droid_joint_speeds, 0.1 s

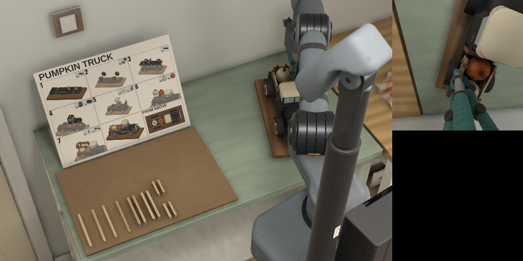R joints 18 20 67 49 -21 75 89, 608 -358 100, 1 0 -100, -53 85 -1, 10. Torso joints 830. Base. Camera -516 731 1519, 58 -36 -73, -55 -83 -2

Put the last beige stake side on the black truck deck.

[-0.01, 0.01, -0.03, 0.02, 0.00, 0.01, -0.01, 0.84, 0.000, 0.000, 0.000, 0.00]
